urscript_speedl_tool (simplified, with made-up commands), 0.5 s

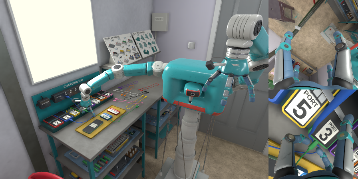R -394 702 1106, -15 97 17, 56 -6 83, 25, tips 0 -20 111, 91 0 113, 0 19 111, -92 0 112. L 314 255 503, -1 100 0, -83 -1 56, 126, tips 0 73 123, 73 0 123, 0 -73 123, -73 0 123. Base. Camera 741, -1 42 91, 100 2 0

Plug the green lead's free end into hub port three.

right: speedl(in_tool([-0.071, 0.030, -0.079, 0.06, -0.35, 0.27]), a=5)
right: rq_move(204)
right: set_thumb([0.000, 0.005, 0.000])
right: set_index([-0.001, 0.000, 0.000])
right: set_middle([0.000, -0.002, 0.000])
right: set_ring([0.000, 0.000, 0.000])
left: speedl(in_tool([0.000, 0.000, 0.000, 0.00, 0.00, 0.00]), a=5)
left: rq_move(0)
left: set_thumb([0.000, 0.000, 0.000])
left: set_index([0.000, 0.000, 0.000])
left: set_middle([0.000, 0.000, 0.000])
left: set_ring([0.000, 0.000, 0.000])
set_base([0.000, 0.000, 0.000])
